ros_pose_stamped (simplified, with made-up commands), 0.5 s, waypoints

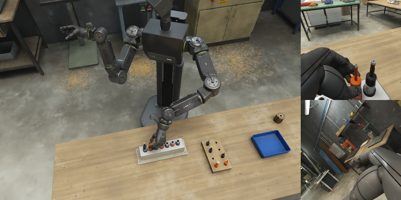R 386 -487 519, 75 -66 1, -66 -75 5, 81, tips 13 -10 103, 18 89 104, 3 90 105, -11 90 102, -24 88 86. L 699 121 129, 31 -51 -80, -86 -51 0, 11, tips 13 -25 104, 22 -48 106, 5 -50 105, -8 -36 47, -18 -35 43. Base. Camera 1183 329 1209, -57 -23 -79, -33 94 -4
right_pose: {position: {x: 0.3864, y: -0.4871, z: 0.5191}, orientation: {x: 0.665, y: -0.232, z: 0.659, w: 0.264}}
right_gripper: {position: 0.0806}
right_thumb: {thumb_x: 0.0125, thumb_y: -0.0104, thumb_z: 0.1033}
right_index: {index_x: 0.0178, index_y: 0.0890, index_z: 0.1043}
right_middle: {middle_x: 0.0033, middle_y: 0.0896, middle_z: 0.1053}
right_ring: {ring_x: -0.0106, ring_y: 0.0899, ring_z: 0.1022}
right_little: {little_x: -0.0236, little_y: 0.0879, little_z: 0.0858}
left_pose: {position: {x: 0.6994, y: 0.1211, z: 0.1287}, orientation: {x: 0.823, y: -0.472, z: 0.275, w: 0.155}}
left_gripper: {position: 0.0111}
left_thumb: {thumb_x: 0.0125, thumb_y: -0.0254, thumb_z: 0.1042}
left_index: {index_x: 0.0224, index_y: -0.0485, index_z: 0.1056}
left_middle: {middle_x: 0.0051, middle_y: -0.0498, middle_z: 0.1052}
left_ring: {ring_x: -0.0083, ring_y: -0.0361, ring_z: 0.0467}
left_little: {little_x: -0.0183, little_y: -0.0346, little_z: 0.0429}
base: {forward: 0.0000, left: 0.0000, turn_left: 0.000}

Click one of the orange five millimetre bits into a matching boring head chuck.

right_pose: {position: {x: 0.3881, y: -0.4866, z: 0.5188}, orientation: {x: 0.666, y: -0.232, z: 0.658, w: 0.264}}
left_pose: {position: {x: 0.7007, y: 0.1200, z: 0.1141}, orientation: {x: 0.824, y: -0.472, z: 0.273, w: 0.155}}
left_gripper: {position: 0.0001}
left_thumb: {thumb_x: 0.0152, thumb_y: -0.0493, thumb_z: 0.0949}
left_index: {index_x: 0.0172, index_y: -0.0329, index_z: 0.0989}
left_middle: {middle_x: 0.0044, middle_y: -0.0404, middle_z: 0.1017}
left_ring: {ring_x: -0.0084, ring_y: -0.0355, ring_z: 0.0468}
left_little: {little_x: -0.0178, little_y: -0.0339, little_z: 0.0436}
base: {forward: -0.0001, left: -0.0001, turn_left: 0.000}
